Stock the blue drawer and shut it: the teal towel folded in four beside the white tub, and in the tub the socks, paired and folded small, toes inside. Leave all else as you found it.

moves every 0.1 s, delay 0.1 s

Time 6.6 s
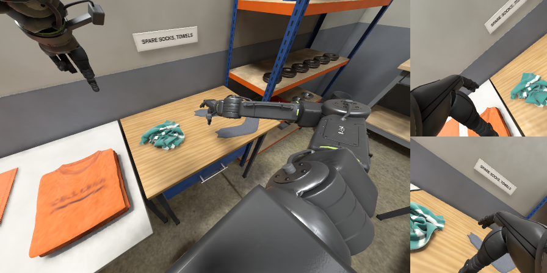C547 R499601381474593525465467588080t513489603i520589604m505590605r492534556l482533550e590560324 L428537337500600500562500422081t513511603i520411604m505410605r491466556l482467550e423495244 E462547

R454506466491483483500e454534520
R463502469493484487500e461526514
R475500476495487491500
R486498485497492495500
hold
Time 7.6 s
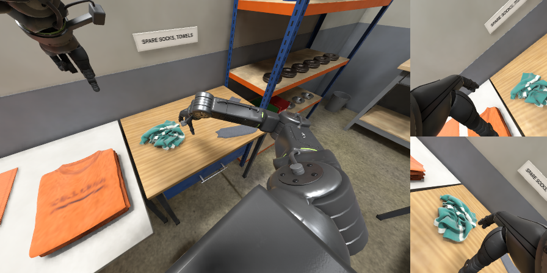C547 R480604367495600507438492578080t513489603i520589604m505590605r492534556l482533550e571575332 L428537337500600500562500422081t513511603i520411604m505410605r491466556l482467550e424495244 E462547

hold
R500498497
hold
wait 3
B502496500
B505489499
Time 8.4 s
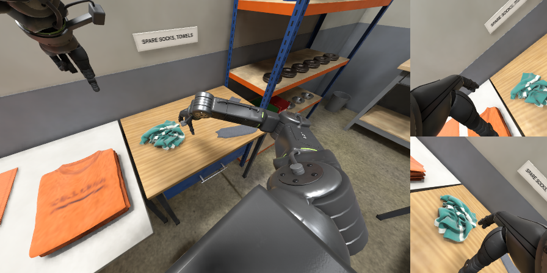C547 R480604366495600507439492578080t513489603i520589604m505590605r492534556l482533550e571575332 L428537337500600500562500422081t513511603i520411604m505410605r491466556l482467550e423495244 E462547

B509480497
B512472496
B516464495
B519458495
B521452494
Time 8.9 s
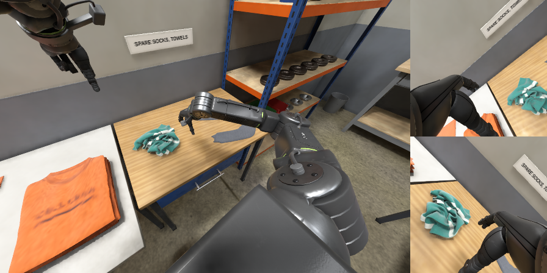C547 R480604367495600507439492578080t513489603i520589604m505590605r492534556l482533550e573575335 L428537337500600500562500421081t513511603i520411604m505410605r491466556l482467550e425495248 E462547

B523447493
B525443493
B526441493
B526440492
B526439492
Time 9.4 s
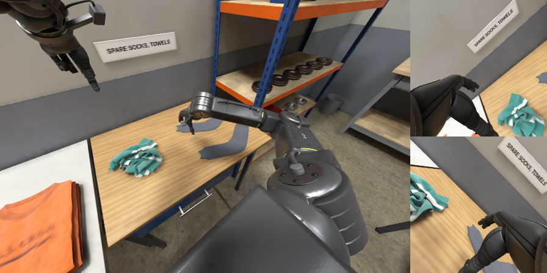C547 R480604367495600507439492578080t513489603i520589604m505590605r492534556l482533550e571575333 L428537337500600500562500422081t513511603i520411604m505410605r491466556l482467550e424495245 E462547

B526440492
B525443493
B523447493
B521452494
B519458495
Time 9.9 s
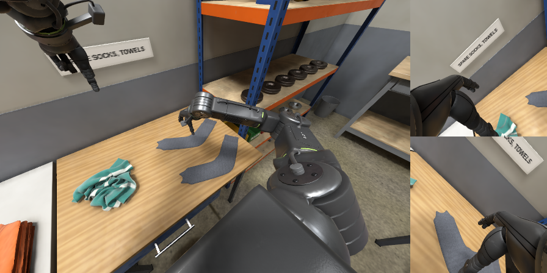C547 R480604366495600506439492578080t513489603i520589604m505590605r492534556l482533550e570575332 L428537337500600500562500422081t513511603i520411604m505410605r491466556l482467550e423495243 E462547

B516464495
B513471496
B509480497
B505488499
hold
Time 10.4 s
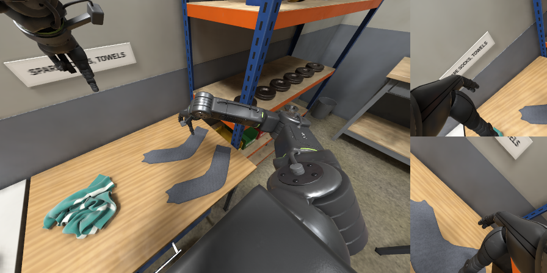C547 R480604366495600506439492578080t513489603i520589604m505590605r492534556l482533550e570575331 L428537336500600499562500422081t513511603i520411604m505410605r491466556l482467550e422495242 E462547

hold
hold
hold
hold
hold
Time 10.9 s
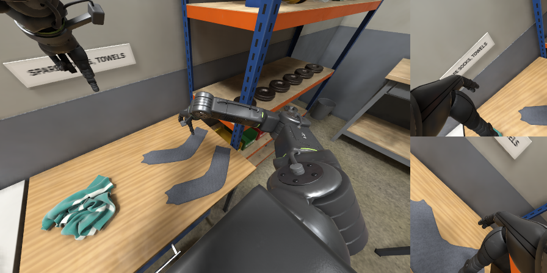C547 R480604367495600507438491578080t513489603i520589604m505590605r492534556l482533550e571575333 L428537337500600500562500422081t513511603i520411604m505410605r491466556l482467550e424495245 E462547

hold
hold
hold
hold
hold
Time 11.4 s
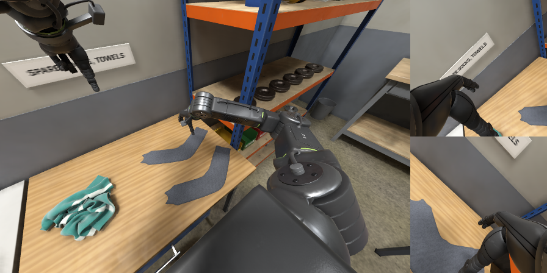C547 R480604366495600507439492578080t513489603i520589604m505590605r492534556l482533550e571575332 L428537337500600500562500422081t513511603i520411604m505410605r491466556l482467550e423495244 E462547

hold
E512502
E539508
E572515
E600521
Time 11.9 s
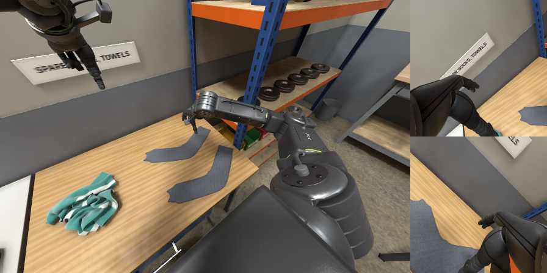C547 R484604367495600507441492580080t513489603i520589604m505590605r492534556l482533550e573575331 L431537339500600500560500420081t513511603i520411604m505410605r491466556l482467550e424495246 E463547

E612524
E606522
E581517
hold
hold
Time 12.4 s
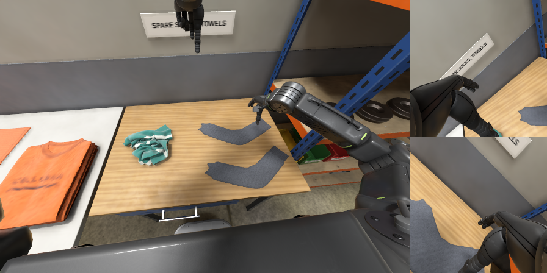C554 R554602360499600508489492599080t513489603i520589604m505590605r492534556l482533550e613573283 L495535362500600500512500401081t513511603i520411604m505410605r491466556l482467550e442493285 E494554

hold
hold
hold
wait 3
L503502498499499496500
L513506496496497489500
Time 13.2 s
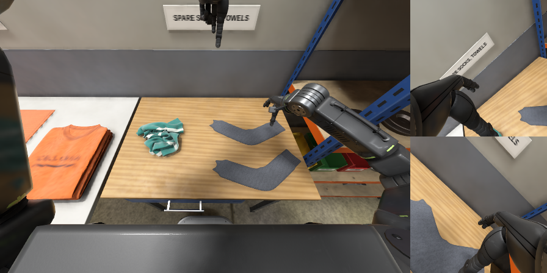C555 R568602353500600508500492600080t513489603i520589604m505590605r492534556l482533550e618573271 L509534362500600500500500400081t513511603i520411604m505410605r491466556l482467550e448493292 E500555

L526511493492494479500e500509509
L539514489487491469500e500512511
L550513485481486458500e499516514
L559510483473480449500e498522518
L565502482464474441500e497527521
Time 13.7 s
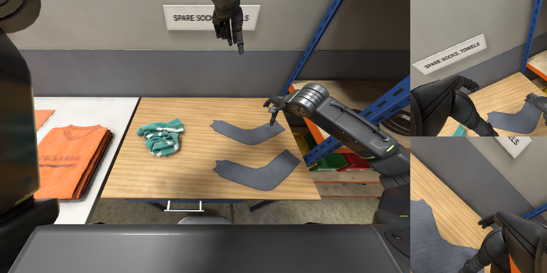C555 R568602353500600508500492600080t513489603i520589604m505590605r492534556l482533550e618573271 L526539358540590486510480402081t513511603i520411604m505410605r491466556l482467550e448496295 E500555

L565491484453467436500e497531523
L560481491441462432500e496536524
L550472501429458429500
L537468516416455426500
L519472533403454423500
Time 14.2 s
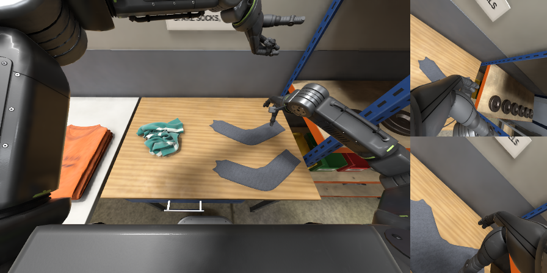C555 R568602353500600508500492600080t513489603i520589604m505590605r492534556l482533550e618573270 L554531354600499490495411455081t513511603i520411604m505410605r491466556l482467550e447509304 E500555

L499488551393453421500
L478514562388453421500
L462547563386453424500
L453579553389453429500e497572510
L449603538396452436500e499569505
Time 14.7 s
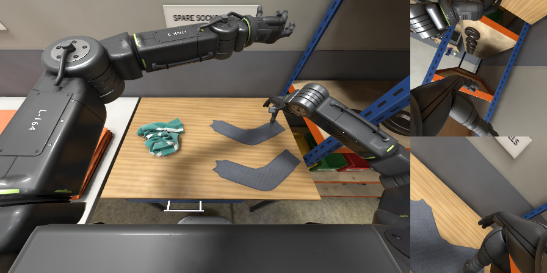C555 R568602353500600508500492600080t513489603i520589604m505590605r492534556l482533550e618573270 L551529378543473586411469535081t513511603i520411604m505410605r491466556l482467550e445533313 E500555

L448614521406450445500
L448616507418449456500
L449611494429450467500
L452602485440453476500
L458588478450458484500e505544488
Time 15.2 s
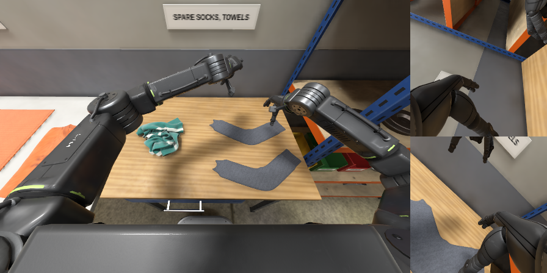C555 R568601353500600508500492600080t513489603i520589604m505590605r492534556l482533550e618572270 L528578387500580560428541445081t513511603i520411604m505410605r491466556l482467550e445560313 E500555

L466572475459465490500e506537488
L474555476468473494500
L482538480478482497500
L489521487488490498500
L494508494495495500500
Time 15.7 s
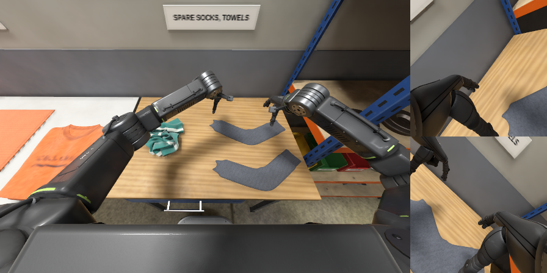C555 R568601353500600508500492600080t513489603i520589604m505590605r492534556l482533550e618573270 L514610376500600503472503404081t513511603i520411604m505410605r491466556l482467550e446576309 E500555

L498502497498498500500
hold
hold
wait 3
L498499498
L497498498
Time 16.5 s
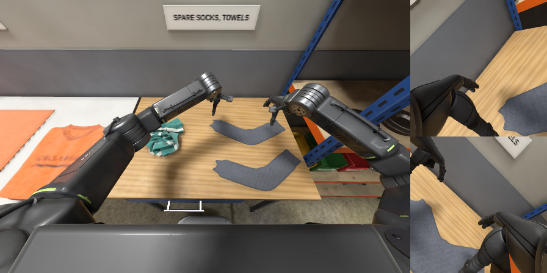C555 R568601353500600508500492600080t513489603i520589604m505590605r492534556l482533550e618573270 L513612375500600500475500403081t513511603i520411604m505410605r491466556l482467550e446577308 E500555

hold
hold
hold
hold
R506504504500503500500t500505501i500492501m500494500 L501503500t500495501i500508501m500506500
R513509511499507500500t500511501i500486501m500489500 L502508501t500489501i500514501m500511500e504498501
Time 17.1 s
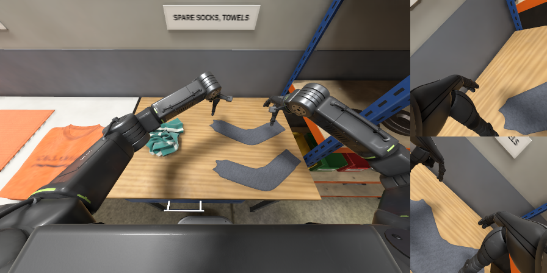C555 R568601353500600508500492600080t513489603i520589604m505590605r492534556l482533550e618573270 L513611375500600500475500403081t513511603i520411604m505410605r491466556l482467550e445577308 E500555

R524517520498511500500t500511501m500488500 L504514502t500489501i500514501m500512500e506497501
R532522527497515500500t500506500i500496500m500495500 L506518504t500488500i500504500m500512500e509497501
R537526531497517500500t500505500i500498500m500495500 L506521505t500495500i500504500m500505500
R538528532498518500500t500505500i500497500m500498500r500500499 L507521505t500495500m500504500
R538530531498517500500t500516500i500491500m500492499r500500498l500500498 L507521504t500491500i500505500m500504500r500500499l500500499
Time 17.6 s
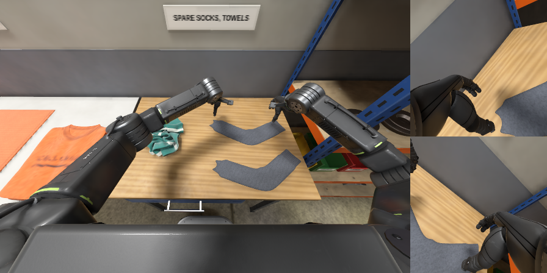C555 R579609362500600505516495599063t513501604i520576605m505578605r492534556l482533550e616575273 L515618377500600500475499403058t513496604i520425606m505426605r491466556l482467550e448576308 E500555

R537532530498516500500t500504500i500499500m500498500r500499500l501500500 L506520504t500498500i500501500m500502500r500500499l500499500
R536534529498515500500t500497500i500502500r500500501 L506520504t500492500i500504500m500504500l500500499
R533535528499514500500r500500501l500500501 L505519504t500503500i500499500m500499500r500500501l500500501
R528531523499512500500m500501500 L505516503
R521524517500509499500i500501500m500501500 L503512502
